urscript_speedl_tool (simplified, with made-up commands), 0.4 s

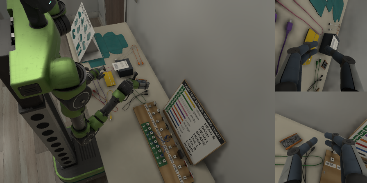R 130 1096 865, 79 46 41, 59 -37 -72, 18, tips 0 -18 145, 12 17 147, -12 17 147. L -171 1162 1009, 42 58 70, 44 -80 40, 18, tips 0 18 145, 12 -17 146, -12 -17 146. Base. Camera 1252, 6 81 59, 100 -7 0

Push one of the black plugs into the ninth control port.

right: speedl(in_tool([-0.120, -0.109, 0.097, -0.40, -0.23, 0.13]), a=5)
right: rq_move(217)
right: set_thumb([0.000, 0.000, 0.000])
right: set_index([0.000, 0.000, 0.000])
right: set_middle([0.000, 0.000, 0.000])
left: speedl(in_tool([0.000, 0.000, 0.000, 0.00, 0.00, 0.00]), a=5)
left: rq_move(219)
left: set_thumb([0.000, 0.000, 0.000])
left: set_index([0.000, 0.000, 0.000])
left: set_middle([0.000, 0.000, 0.000])
set_base([0.000, 0.000, 0.000])
